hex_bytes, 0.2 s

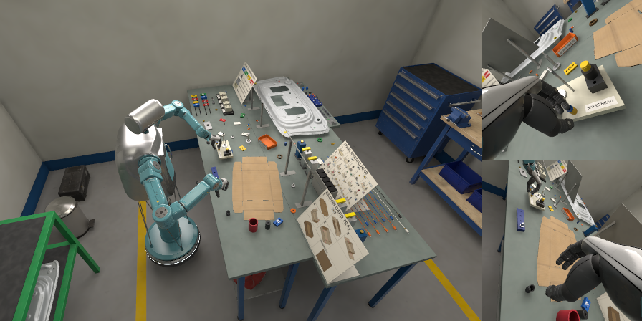R -111 1217 1013, -1 100 0, 50 1 87, 45, tips 15 17 125, 24 76 125, 6 77 125. L -188 1392 1623, 3 100 1, -80 2 -60, 18, tips 15 -30 124, 23 -62 124, 7 -64 125. Base. Camera 1466, 0 69 73, 100 0 0

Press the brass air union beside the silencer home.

8008008008008008008708008008008008008008008008007F97FC712800800800CB9800800800800800800800800800800800800
